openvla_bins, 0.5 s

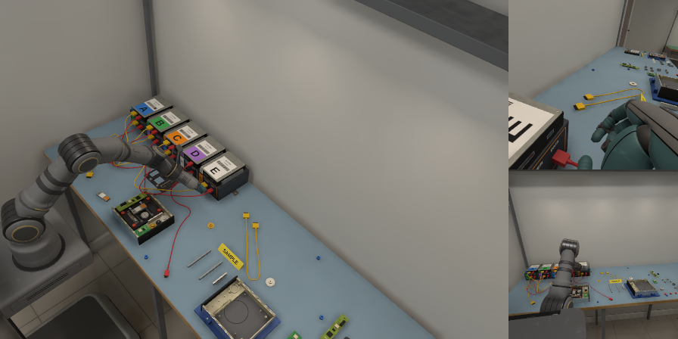R -195 63 1477, 35 29 89, 69 57 -46, 11, tips 15 22 91, 14 55 91, 5 36 63. Base. Camera 1203, 10 -69 -72

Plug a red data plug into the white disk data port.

127 126 124 128 128 128 27 128 128 128 128 128 128 128 128 128 128 128 128
